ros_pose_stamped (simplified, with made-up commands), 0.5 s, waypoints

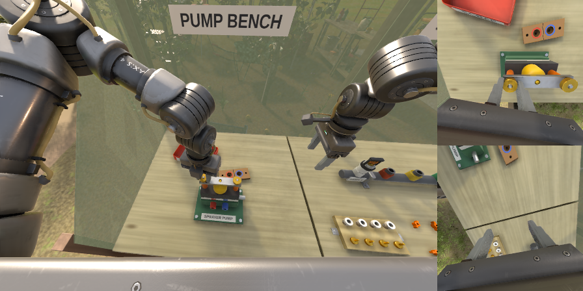R 411 -323 256, 0 0 -100, 99 -12 0, 74. L 367 52 193, 0 0 -100, -30 -95 0, 27. Base. Head 0 50. Camera 127 0 649, 64 0 -77, 0 -100 0
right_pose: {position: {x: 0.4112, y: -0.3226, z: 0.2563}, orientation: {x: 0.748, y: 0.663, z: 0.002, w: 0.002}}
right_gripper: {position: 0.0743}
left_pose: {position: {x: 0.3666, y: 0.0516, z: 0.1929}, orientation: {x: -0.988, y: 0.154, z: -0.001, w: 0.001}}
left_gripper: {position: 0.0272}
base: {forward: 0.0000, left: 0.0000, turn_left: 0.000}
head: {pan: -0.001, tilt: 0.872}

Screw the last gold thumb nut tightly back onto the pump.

right_pose: {position: {x: 0.4114, y: -0.3221, z: 0.2562}, orientation: {x: 0.748, y: 0.663, z: 0.001, w: 0.000}}
left_pose: {position: {x: 0.3667, y: 0.0514, z: 0.1929}, orientation: {x: -0.988, y: 0.153, z: -0.001, w: 0.000}}
left_gripper: {position: 0.0408}
base: {forward: 0.0002, left: 0.0000, turn_left: 0.001}
head: {pan: -0.001, tilt: 0.860}
